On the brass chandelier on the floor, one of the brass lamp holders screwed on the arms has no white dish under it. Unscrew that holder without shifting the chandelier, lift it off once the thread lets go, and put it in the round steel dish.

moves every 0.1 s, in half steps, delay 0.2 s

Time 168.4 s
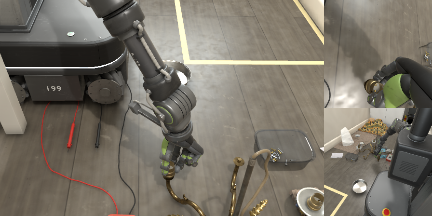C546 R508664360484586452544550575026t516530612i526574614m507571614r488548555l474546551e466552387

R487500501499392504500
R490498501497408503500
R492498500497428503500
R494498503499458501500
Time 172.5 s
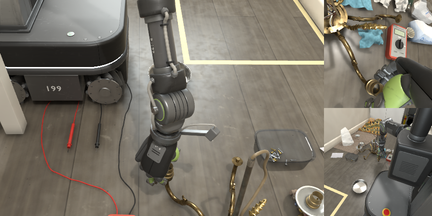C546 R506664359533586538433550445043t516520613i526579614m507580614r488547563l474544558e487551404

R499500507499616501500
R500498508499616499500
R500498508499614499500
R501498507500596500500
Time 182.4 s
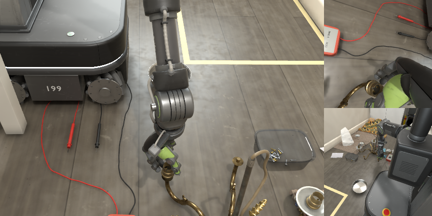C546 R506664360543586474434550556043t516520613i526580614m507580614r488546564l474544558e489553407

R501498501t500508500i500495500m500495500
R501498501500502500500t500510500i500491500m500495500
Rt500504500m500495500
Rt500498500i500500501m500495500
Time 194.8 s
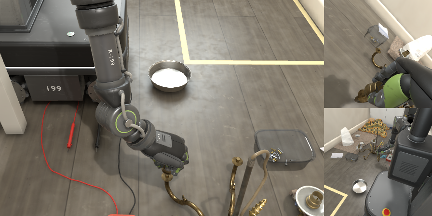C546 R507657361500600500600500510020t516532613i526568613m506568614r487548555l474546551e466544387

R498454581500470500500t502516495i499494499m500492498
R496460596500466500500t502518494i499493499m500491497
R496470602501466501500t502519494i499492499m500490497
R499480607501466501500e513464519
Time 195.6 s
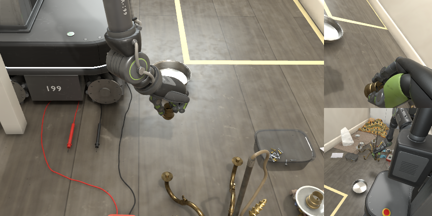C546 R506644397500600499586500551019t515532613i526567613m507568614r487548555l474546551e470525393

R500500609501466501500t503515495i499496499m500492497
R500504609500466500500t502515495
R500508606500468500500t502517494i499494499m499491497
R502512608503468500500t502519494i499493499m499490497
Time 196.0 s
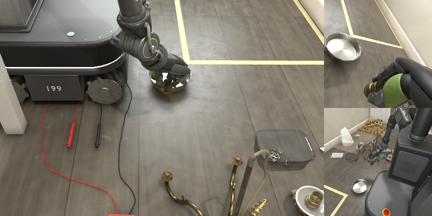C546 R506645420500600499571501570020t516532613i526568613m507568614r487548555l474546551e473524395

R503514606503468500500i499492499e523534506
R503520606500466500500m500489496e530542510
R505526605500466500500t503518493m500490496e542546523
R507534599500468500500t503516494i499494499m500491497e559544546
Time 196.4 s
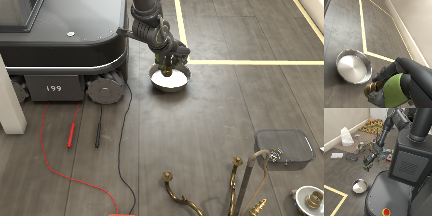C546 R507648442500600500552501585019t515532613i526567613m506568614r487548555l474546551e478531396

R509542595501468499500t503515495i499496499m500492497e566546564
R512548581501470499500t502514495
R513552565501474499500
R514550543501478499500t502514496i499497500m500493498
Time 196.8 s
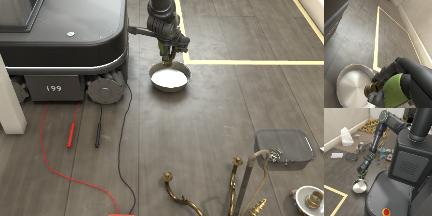C546 R508657461499600499531501595020t516531613i526567613m507567614r487548555l474546551e491541409

R511544526501484499500t502514496m500494498
R507526510500490500500t503514496
Rt503516494i499495499m499492497
Rt502516495
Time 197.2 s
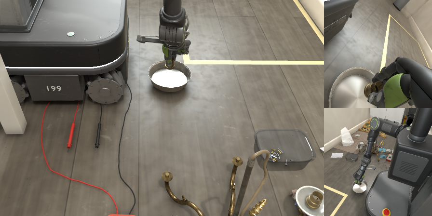C546 R510666468499600500519500598020t516532613i525568613m507568614r487548555l474546551e497547422

Rt502513496i500495499m499493498
Rt501512496
R500508500
R500524500500502497500
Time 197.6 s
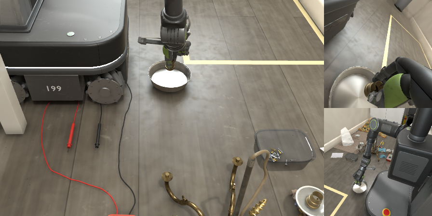C546 R511666468499600500519500598020t516532613i526568613m506568614r487548555l474546551e498547422

R500536500
R501536499t502514496i499495499m500492497
R500530500t502516495i499494499m500491497
R500524500t502514495
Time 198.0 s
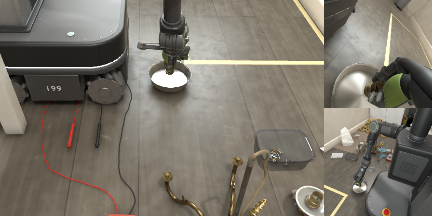C546 R511672468500600500520500598020t516532613i526568613m506568614r487548555l474546551e497553423

R500518500t501512496i499495499m500492497
R500514500
R500508500
hold
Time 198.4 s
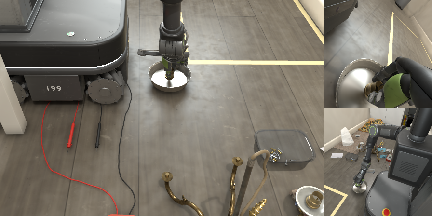C546 R511677468500600500520500598020t516532613i526567613m506568614r487548555l474546551e497557424

hold
Rt501511497i499497500m500494499
Rt500504499i500499500m500498499
Rt500499500i500500499m500500499
Ri500501500m500501500
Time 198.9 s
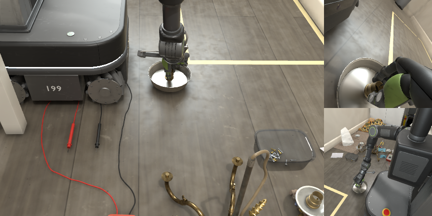C546 R511677468501600500520500598020t516532613i526568614m506568614r487548555l474546551e497558425

Rt500499500i500503500m500502500
R500500500t500499499i500505500m500503500
Rt501495500i500508500m500506500r500500501l500500501
Rt501492500i500513500m500508500r500498503l500498502
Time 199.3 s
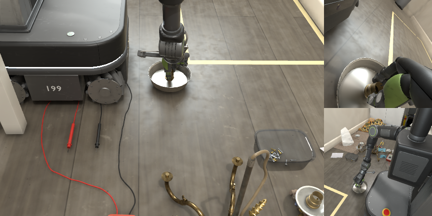C546 R511677468501600500520500598024t515529613i526568613m506570614r487548555l474546551e497558425

Rt501494500r501497504l500498503
Ri500507500r500499503l501498503
Rt500499500i500503500r500500502l500500504
Rr500500502l500500503
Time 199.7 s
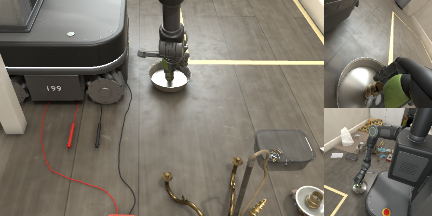C546 R511677468501600500520500598038t516522613i525576614m506577614r488546558l474544553e497558425

R500498500
R500488500r500500502l500500501
R500476500r500500503l500500501
R500466500l500500501e500470486
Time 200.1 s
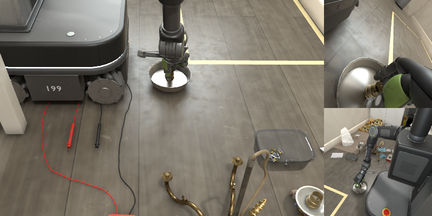C546 R511677468501600500520500598039t516522613i525576614m506578614r488546561l474544557e497557424

R500458500e499464482
R496444499e496450476
R487432496e493442470
R469422488
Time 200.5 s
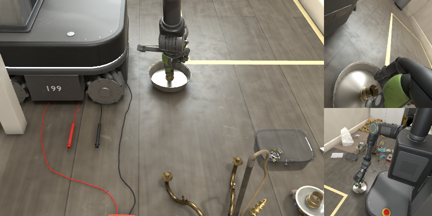C546 R511669468501600500520500598039t516522613i525577614m506578614r488546563l474544558e497549420

R449416483e462434436
R432420477e443442419
R424428477e425462412
R429444479e416482414
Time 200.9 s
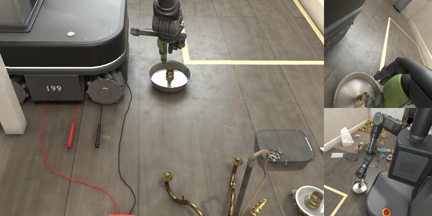C546 R503653465501600500520500598039t516522613i525577614m506578614r488546563l474544558e489536407

R441462485e420502427
R463480491e451508458
Re483504486
R496500501
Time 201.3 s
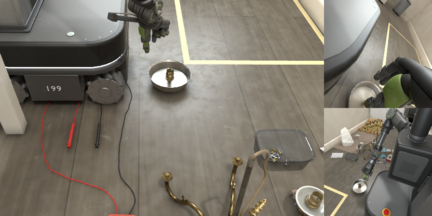C546 R490642461501600501520499598039t516522613i525577614m506578614r488546563l474544558e473534392

hold
hold
hold
hold
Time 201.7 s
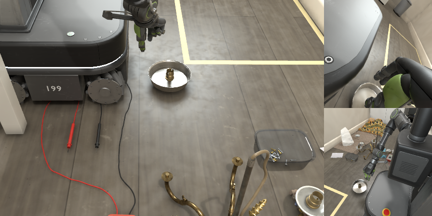C546 R489642460501600500520500598039t516522613i525577614m506578614r488546563l474544558e471536390

hold
hold
hold
hold
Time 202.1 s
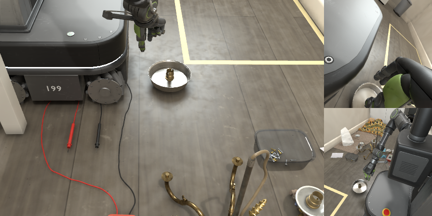C546 R489642460501600500520500598039t516522613i525577614m506578614r488546563l474544558e471536390

hold
hold
hold
hold
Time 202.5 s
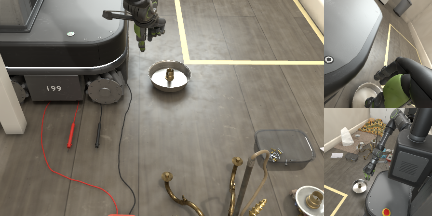C546 R489642460501600500520500598039t516522613i525577614m506578614r488546563l474544558e471536390

done
